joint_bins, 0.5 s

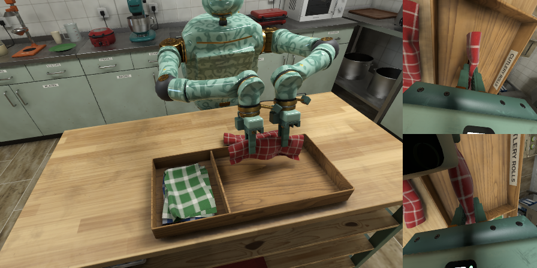R joints 97 13 -76 76 104 -112 8, 631 -44 109, 29 1 -96, 96 -2 29, 18. L joints 110 18 -96 80 111 -95 0, 630 73 108, 29 -1 -96, 96 -3 29, 8. Torso joints 227. Base. Camera 1115 -276 606, -77 11 -63, 19 98 -6

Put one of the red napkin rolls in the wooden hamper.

110 122 127 111 70 169 101 35 108 122 126 112 75 160 116 17 128 128 128 128
